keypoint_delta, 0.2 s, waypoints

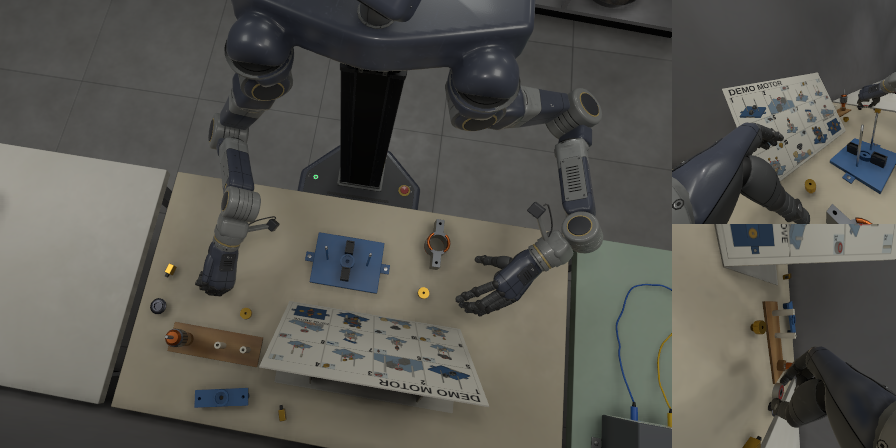R -307 1073 166, -66 74 -13, 20 0 -98, 10, tips 15 30 124, 15 66 126, 7 44 66, -10 42 58, -22 41 53. L 285 997 158, -62 78 5, 47 33 82, 96, tips 15 12 123, 21 -106 124, 4 -106 125, -13 -107 122, -28 -104 102. Base. Camera 2010, -1 96 27, 100 1 0

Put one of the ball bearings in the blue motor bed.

R516455516506501466508501488t501505499i501495499m500500501r500500500l500500500 L500500500 B500500500
